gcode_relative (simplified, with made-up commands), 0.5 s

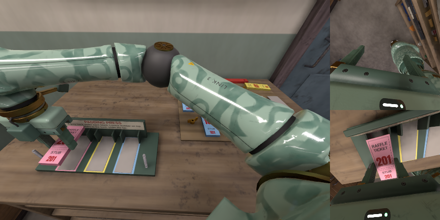R 527 61 86, 0 0 -100, -64 -77 0, 49. L 320 404 58, 0 0 -100, 0 -100 0, 110. Base. Head -37 41. Camera 200 -50 385, 60 -45 -66, -60 -80 0

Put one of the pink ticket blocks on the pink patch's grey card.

T1 G91 G1 X6.8 Y-6.4 Z-25.2 A-0.3 B-0.4 C0.0 S44.4
